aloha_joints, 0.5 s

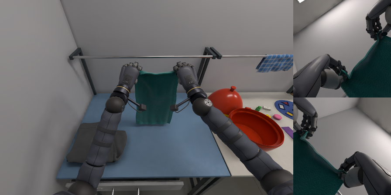R joints 33 34 -36 106 -40 -24 64, 675 -145 1233, 95 11 -31, 26 30 92, 0, tips 14 45 121, 20 58 125, 4 55 124, -13 52 122, -27 54 109. L joints 24 -1 -17 102 2 -17 -12, 678 44 1232, 94 -15 -30, -25 32 -92, 0, tips 17 -44 122, 24 -56 125, 4 -54 124, -12 -50 122, -27 -52 110. Torso joints 830. Base. Head 0 42. Camera 134 0 1548, 74 0 -67, 0 -100 0
[0.424, -0.022, -0.304, 1.773, 0.040, -0.297, -0.202, 0.00, 0.017, -0.044, 0.122, 0.024, -0.056, 0.125, 0.004, -0.054, 0.124, -0.012, -0.050, 0.122, -0.027, -0.052, 0.110, 0.577, 0.588, -0.632, 1.853, -0.693, -0.420, 1.111, 0.00, 0.014, 0.045, 0.121, 0.020, 0.058, 0.125, 0.004, 0.055, 0.124, -0.013, 0.052, 0.122, -0.027, 0.054, 0.109, 0.830, 0.000, 0.000, 0.000, 0.000, 0.734]

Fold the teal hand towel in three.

[0.375, -0.019, -0.313, 1.846, 0.020, -0.387, -0.191, 0.00, 0.020, -0.072, 0.107, 0.020, -0.038, 0.117, 0.005, -0.047, 0.121, -0.012, -0.050, 0.122, -0.027, -0.052, 0.110, 0.565, 0.654, -0.676, 1.923, -0.598, -0.488, 1.078, 0.00, 0.019, 0.069, 0.108, 0.020, 0.040, 0.118, 0.005, 0.050, 0.121, -0.013, 0.053, 0.122, -0.027, 0.055, 0.109, 0.830, 0.000, 0.000, 0.000, -0.001, 0.734]
